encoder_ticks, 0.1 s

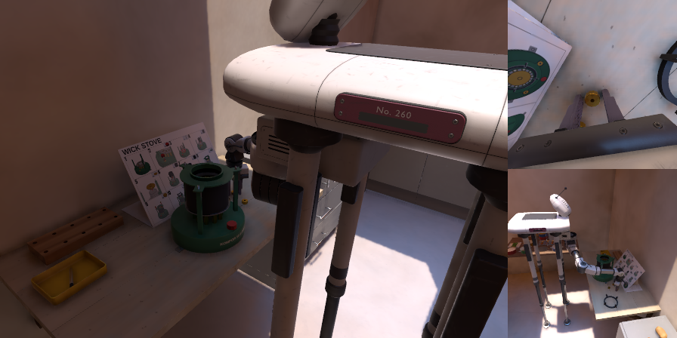R joints 82 80 -99 80 -98 80 41, 677 -385 13, 0 0 -100, -66 -75 0, 36. Torso joints 690. Base. Camera -98 585 725, 52 -74 -44, -81 -59 3
2983,2963,924,2960,930,2954,2511,36,690,0,0,2048

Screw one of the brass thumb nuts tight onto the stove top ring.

2983,2963,924,2960,930,2954,2511,3,690,0,0,2048
